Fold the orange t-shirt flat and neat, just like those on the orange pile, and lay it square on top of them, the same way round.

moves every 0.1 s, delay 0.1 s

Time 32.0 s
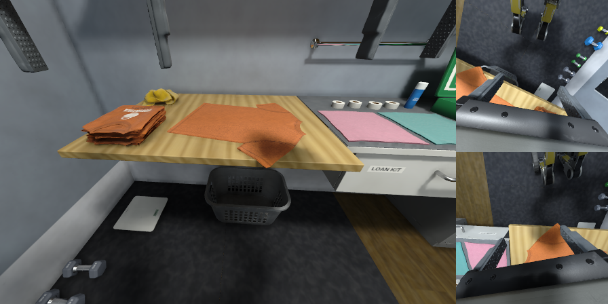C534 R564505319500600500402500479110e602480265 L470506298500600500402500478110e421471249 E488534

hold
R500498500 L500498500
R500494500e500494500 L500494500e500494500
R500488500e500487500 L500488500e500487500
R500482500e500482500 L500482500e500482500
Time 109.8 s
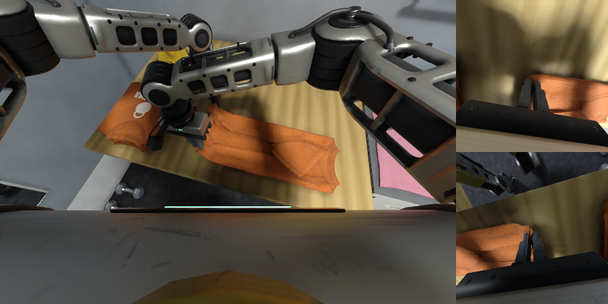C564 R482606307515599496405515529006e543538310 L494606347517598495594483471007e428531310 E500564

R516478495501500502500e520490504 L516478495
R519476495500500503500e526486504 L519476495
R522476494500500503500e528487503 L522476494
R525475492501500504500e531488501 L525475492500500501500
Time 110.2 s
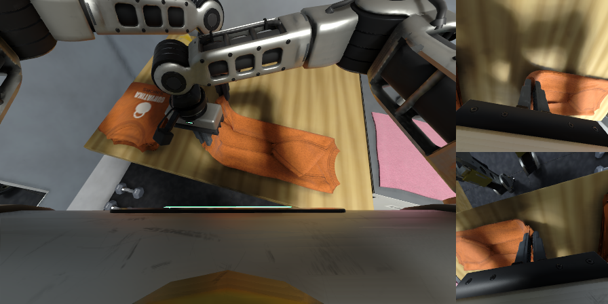C564 R489595305511599497405511529006e553532312 L502596345517598495594483471007e431526311 E500564

R528475491501500504500e535488499 L528475491
R529478491501500504500e537487498 L530478491500500501500
R529482492501500504500e537490495 L529481492500500501500
R529485492501500504500 L528485492500500501500
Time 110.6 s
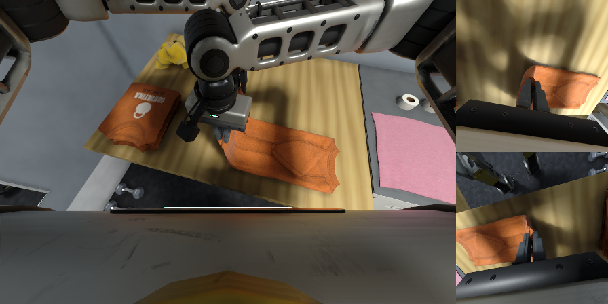C564 R501585301504600499404504529006e568526312 L514585341515599495594484471007e440519312 E500564

R527488492501500503500 L527486492
R525492492500500503500 L526492491
R523492493500500503500 L524492493
R522494494500500502500 L522494494500500501500
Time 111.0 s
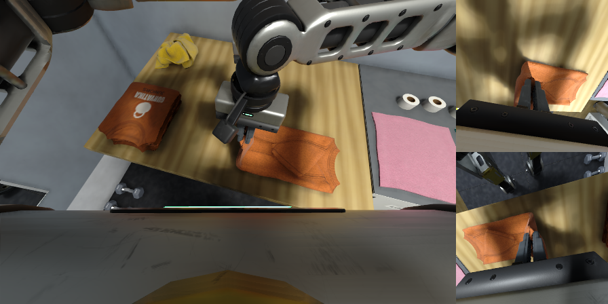C564 R513580298498600501404498529006e584524308 L526580338514599495595485471007e450518312 E500564

R520496494501500502500 L519496494
R517497495 L517497495
R513498497500500501500 L514498496501500500500e512495497
R507499498
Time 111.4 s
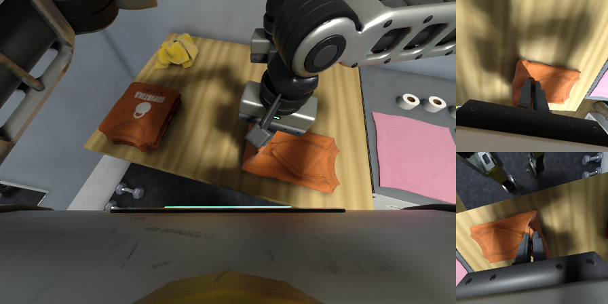C564 R521578295495600502404495529006e595524303 L534578335513599495595486471007e459518311 E500564

R502500499
hold
hold
hold
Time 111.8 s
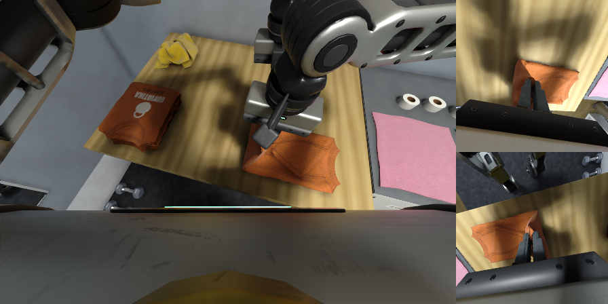C564 R522578295495600501404495529006e597524301 L535578335513599496595486471007e460516311 E500564

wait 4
B500500498
R499500500 L499500501 B500500497
B500500496
R499500501 L498500501500499500500 B500500496
R498500501500499500500 L497500501 B500500495
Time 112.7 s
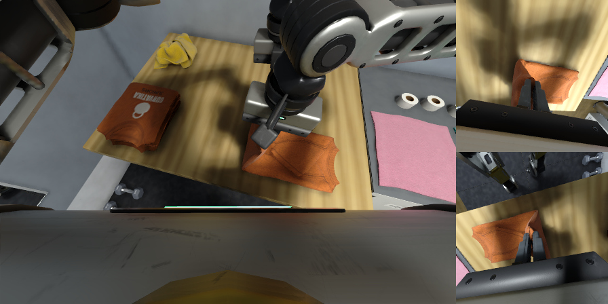C564 R522578295495600501404495529006e597524302 L534578335513599496595486471007e460516311 E500564

R497500501 L496500501500499500500 B500500493
R497500501500499500500 L496500501 B500500492
R497500501 L495500501500499500500 B500500491
R497500500500498500500 L494500501500498500500 B500500490
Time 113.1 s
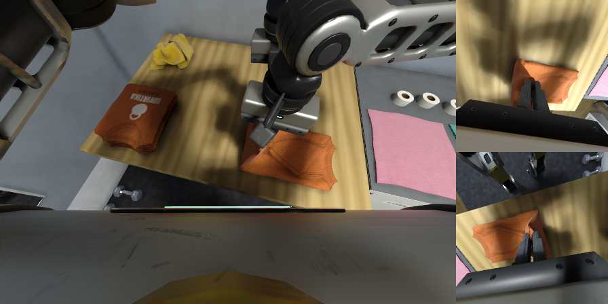C564 R521578296495600501404495528006e595524302 L533578335513599496595486472007e459516311 E500564

R496500501 L493500502500498500500 B500500490
R495500501500498500500 L493500502500498500500 B500500489
R495500501500498501500 L492500502500498500500 B500500488
R495500501500498501500 L492500502500498500500 B500500486
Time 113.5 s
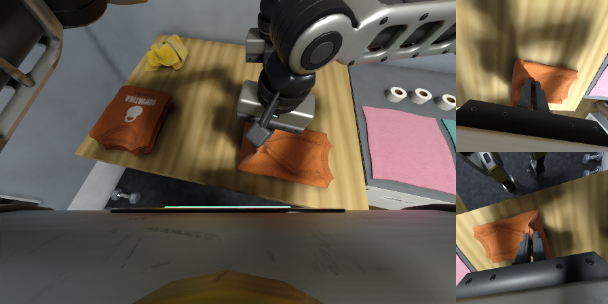C564 R519578296495600501403495525006e594524303 L530578336514599497596486475007e456516312 E500564

R494500501500497500500 L491500502500498500500 B500500486
R493500501500497500500 L490500502500498500500 B500500485
R493500502500497500500 L489500503500497500500 B500500484
R493500502500497500500 L489500502500497500500 B500500483
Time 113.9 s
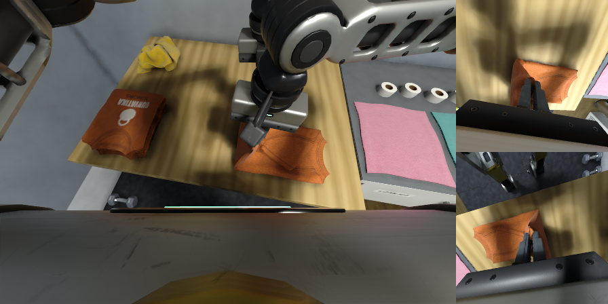C564 R517578296495600501402495521006e591524305 L526578337514599497597486478007e452516312 E500564

R493500501500497500500 L488500502500497500500 B500500483
R492500501500497500500 L487499502500497500500 B500500482
R491500501500497500500 L486499502500496500500 B500500481
R491500501500497500500 L486500502500496500500e487496499 B500500481
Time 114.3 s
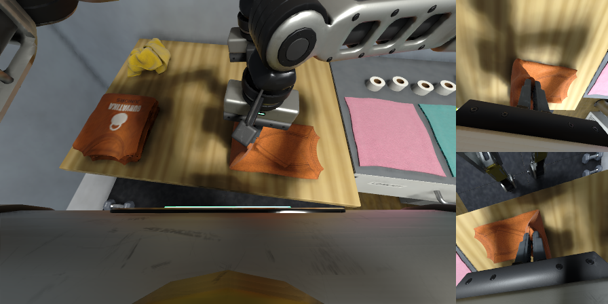C564 R513578297495600501401495516006e587524306 L520578338514599498598486484007e446515313 E500564

R491500501500496500500 L485500502500497501500e489495499 B500500480
R490500501500496500500 L485500502499496501500e487496498 B500500479
R490500501500496500500 L485500502499496500500 B500500479
R490500501500496500500 L484500502500496500500 B500500478
